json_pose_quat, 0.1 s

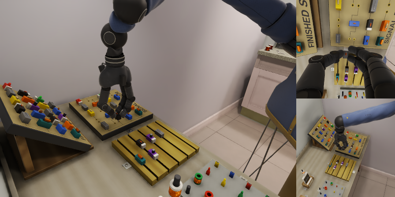R 802 77 881, -1 0 -100, -69 -73 1, 9, tips 0 -15 175, 15 16 177, -15 16 177. Base. Camera 667 663 1261, 4 -88 -47, -99 -8 7
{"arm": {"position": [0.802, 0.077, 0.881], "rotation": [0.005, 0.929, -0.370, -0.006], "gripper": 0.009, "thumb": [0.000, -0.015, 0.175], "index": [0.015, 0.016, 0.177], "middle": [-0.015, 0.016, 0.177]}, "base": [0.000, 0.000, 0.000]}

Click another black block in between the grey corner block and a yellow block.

{"arm": {"position": [0.853, 0.054, 0.878], "rotation": [0.005, 0.929, -0.370, -0.001], "gripper": 0.000, "thumb": [0.000, 0.021, 0.153], "index": [0.015, -0.015, 0.162], "middle": [-0.015, -0.015, 0.162]}}
